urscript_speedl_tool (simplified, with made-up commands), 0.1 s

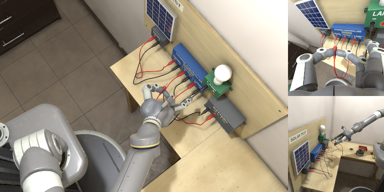R 70 1098 368, 25 54 81, 81 34 -48, 3, tips 0 -16 160, 30 94 176, 0 10 161, -30 95 176. Base. Camera 1388, 0 95 30, 100 0 0

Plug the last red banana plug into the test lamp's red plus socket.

speedl(in_tool([0.114, 0.086, -0.017, -0.28, 0.11, 0.72]), a=5)
rq_move(255)
set_thumb([0.000, 0.000, 0.000])
set_index([0.000, 0.000, 0.000])
set_middle([0.000, 0.000, 0.000])
set_ring([0.000, 0.000, 0.000])
set_base([0.000, 0.000, 0.00])
